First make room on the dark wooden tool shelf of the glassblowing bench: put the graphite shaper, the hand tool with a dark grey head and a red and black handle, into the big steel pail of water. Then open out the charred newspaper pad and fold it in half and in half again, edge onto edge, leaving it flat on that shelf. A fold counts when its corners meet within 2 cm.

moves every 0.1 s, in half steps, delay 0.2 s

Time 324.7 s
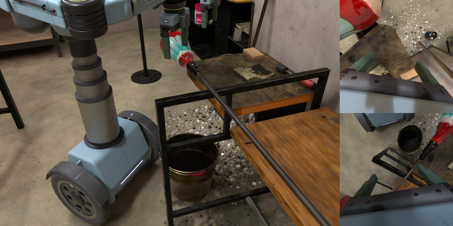C533 R501589477499600500550500587110e449541426 L541603594499600500549501587110e484546642

hold
R491496493 L507498493501506496500
R478490481 L517494482501514490500
R470484470 L531492468502522484500e516518484
R468484467 L545492456503528478500e522546473
R466484469 L556494443506532475495e530562458
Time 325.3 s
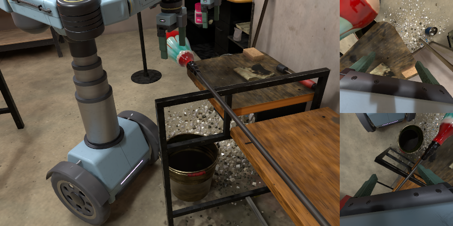C533 R498588475500600500550500587110e447540423 L544603591504600501555497583110e485545641

R464484467 L570496429512534469500
R463482464 L585498415517536466500
R461482462 L591506410523532467500
R459480462 L595514412529526468495
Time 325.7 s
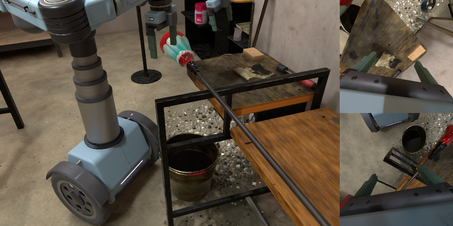C533 R489584466500600500550500587110e439539413 L560602575528596504573476563105e495561627

R459482462 L594524418537524469500
R461482462 L589530426543524470500
R461480462 L579534438544526472500
R459480462e456480470 L567534455546530476496
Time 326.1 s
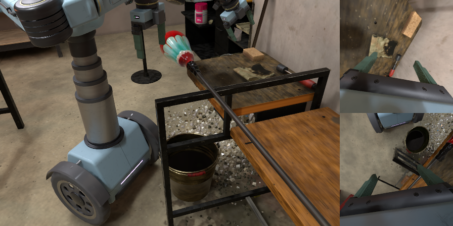C533 R481579458500600500550500587110e430537405 L580606556551583521575445537100e506569603

R459480462e452478469 L557536470545534480500
R459482464 L550536477543536482500
R461482464 L545536484541538483500
R461480462 L544534490538542485496
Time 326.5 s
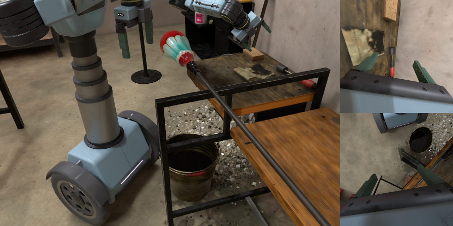C533 R473576451500600500550500587110e422534400 L592612548568567530570428502096e509571592

R459480462 L541532496534546487500
R459482462 L540532502532548488500
R461480462 L539530507529550492500
R461480464 L539528511525552495496
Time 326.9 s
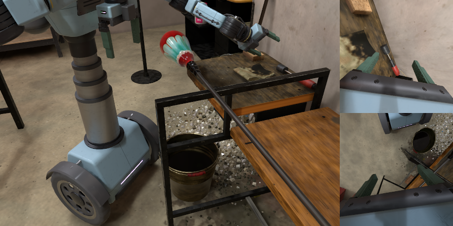C533 R463571441500600500550500587110e408532394 L603619545585549520552427455092e509572590

R461480462 L538524515521554497500
R459480462 L538520517518556499500
R459482462 L539510522520556503500
R461482464 L539500524522552505496
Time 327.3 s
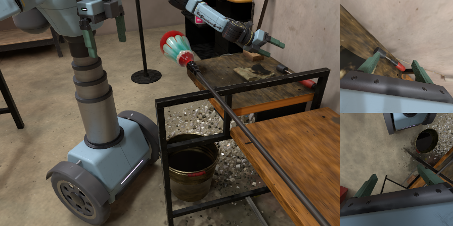C533 R454566433500600500550500587110e396530391 L612623547589545492525436427088e509569595

R466484469 L533482521521540507500
R473488476 L529466520523526507500
R486494486 L526450518525510508500
L522438515531496508497
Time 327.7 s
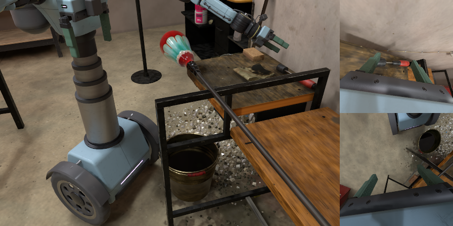C533 R446563426500600500550500587110e385529390 L620620551581552473502451413084e515557595

L516420512539482509500e524404469
L513406510545474508500
L507406505544470504500
L502420502538472501500
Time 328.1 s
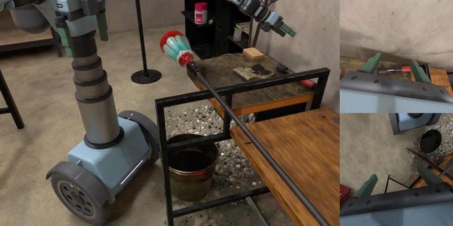C533 R446563426499600500550500587110e385529390 L624602554580560497514477404081e520538589

L498440500528478500500
L498460500520484501500
L500482500
hold
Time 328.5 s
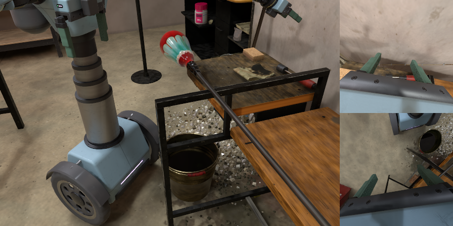C533 R446563426499600500550500587110e385529390 L625587555578558524530499405081e522531580

hold
hold
hold
R500506500e498502500 L500508500e500504498
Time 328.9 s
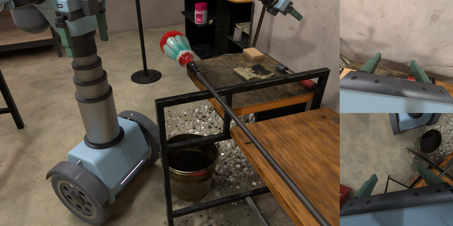C533 R446563426499600500550500587110e385529390 L625587555578558525531500405081e522531579

R500518500e498512502 L500518500e500514498
R500530500e500528500 L500530500e500528498
R500538500e500538500 L500538500e500538500
R500544500e500536502 L500542500e500540498
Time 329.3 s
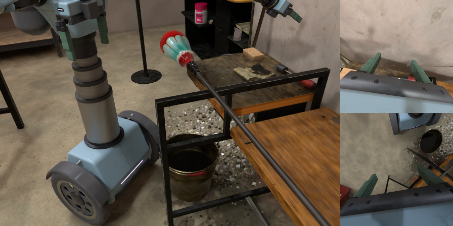C533 R446567426499600500550500587110e385532390 L624591555578558525531500405081e522535579

R500542500e498536500 L500542500e500540498
R500536500e500536500 L500538498e500538498
R500530500e500532500 L500530500e500530500
R500522500e502522500 L500522500e502524500
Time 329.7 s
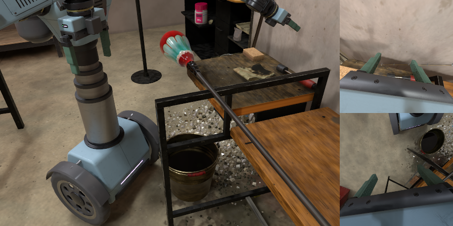C533 R446576426499600500550500587110e384540390 L625600555578558525531500405081e522543578

R500530500e500528500 L500530500e500528500
R500536500e500538500 L498538500e502538500
R500540500e500542500 L500540500e500540500
R500534500e502534500 L500534500e500534500
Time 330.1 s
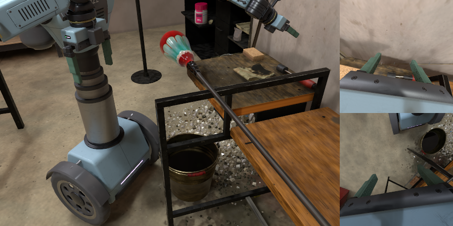C533 R446581426499600500550500587110e384545390 L624606555578558525531500405081e522548578

R500530500e500530500 L500530500e500530500
R500530500e500530502 L500530500e500530500
R500536500e500536500 L500536500e500538500
R500538500e502536500 L500538498e500538498
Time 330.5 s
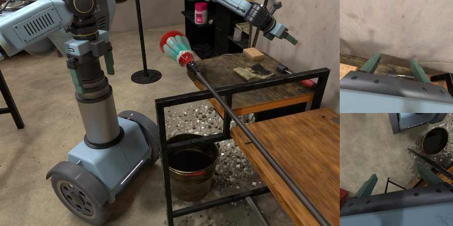C533 R446590426499600500550500587110e384555390 L625614555578558525531500405081e522557579

R500532500e504540501 L500530502
R500534500e502536500 L500534500e500534502
R500542500e500536500 L500542500e500540498
R500536500e502540500 L500536500
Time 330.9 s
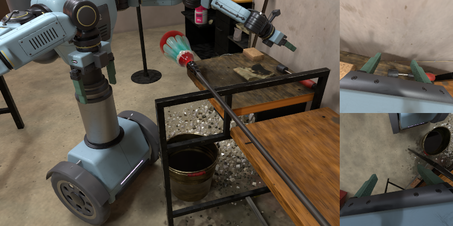C533 R446598426499600500550500587110e384563390 L624622555578558525531500405081e522566579

R500534500e500534500 L500534500e502534498
R500536500e500532500 L500536500e500536500
R500532500e500532500 L500532500e502534502
R500520500e504528501 L500520502e501526504
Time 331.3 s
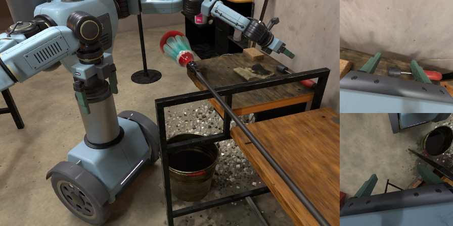C533 R446605426499600500550500587110e384569390 L624629554578558525531500405081e522572579

R500508500 L500508500
hold
hold
hold
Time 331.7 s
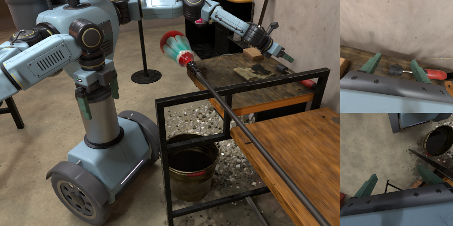C533 R446608426499600500550500587110e385575390 L624633555578558525531500405081e522577579

hold
L505514491502504500497
L510526485502506500500
L506534487
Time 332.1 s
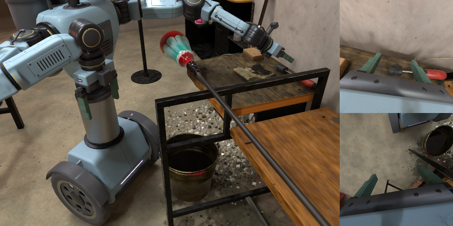C533 R446609426499600500550500587110e385574390 L625634554578558524530500405079e522578578

L503534496500502498496
L500534500
L500530500
L500518498
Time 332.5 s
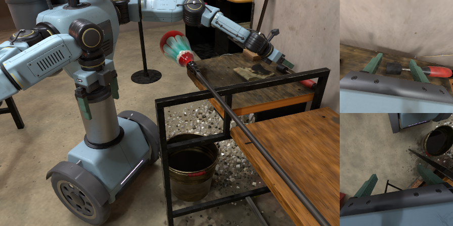C533 R446609426499600500550500587110e385575390 L626641552579557523528501404074e522583574

L500506500
hold
hold
L500500500500500500460
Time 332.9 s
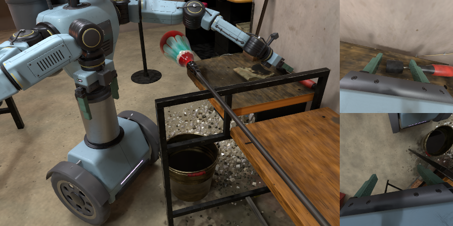C533 R446609426499600500550500587110e385575390 L626644552579557523528500404074e521585573

L500500500500500500460
L500500500500500500460
L500500500500500500460
L500500500500500500460
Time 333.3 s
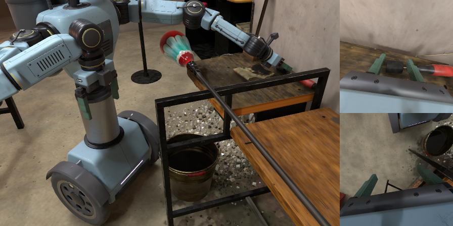C533 R446609426499600500550500587110e385575390 L626644552579557523528500404044e522585573

L500500500500500500490
L500500500500500500490
L500500500500500500490
hold
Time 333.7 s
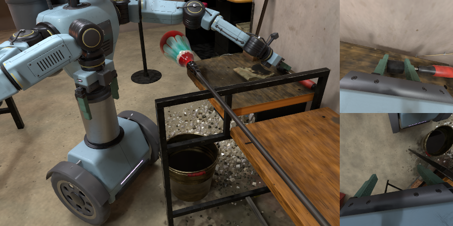C533 R446609426499600500550500587110e385575390 L626644552579557523528501404043e522585573

hold
hold
hold
L504486517490500499500
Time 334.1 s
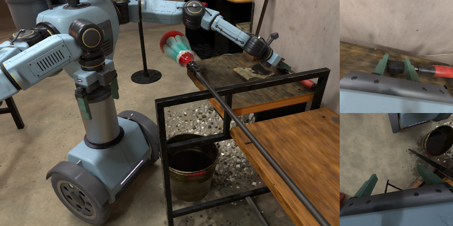C533 R446609426499600500550500587110e385575390 L626644552579557523528501404043e522585573

L507468537482498496500
L511446564471496490500
L509436578461496487500
L503434597456496486500
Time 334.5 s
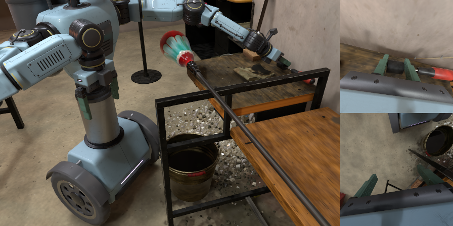C533 R446609426499600500550500587110e385575390 L627638560581557518529488405043e521580584

L495440608452498485500
L482450613450500485500
L470462615450500485500
L458476615449500487500
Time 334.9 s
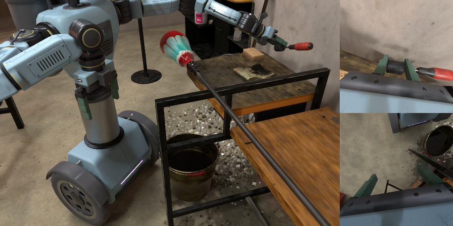C533 R446609426499600500550500587110e385575390 L626625583586551499527453416043e512576613

L446488612451502489500
L435500606451502491500
L428508595454500494500
L441510564466498499500
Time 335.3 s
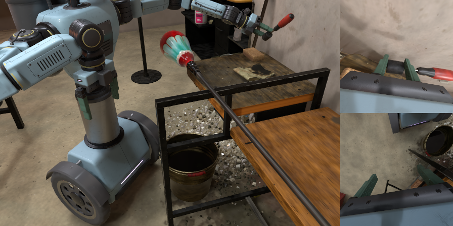C533 R446609426499600500550500587110e385575390 L614622607590539481521423440043e495579635

L457512532477498503500
L467512520483498506500
L467510520485498504500
L467508522485498504500
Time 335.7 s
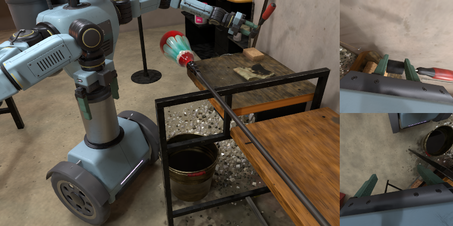C533 R446609426499600500550500587110e385575390 L603625617590536475523413457043e484579643

L465510521485498506500
L438528522478494515500
L404552523470490528500
L388568521471486536500e451450517
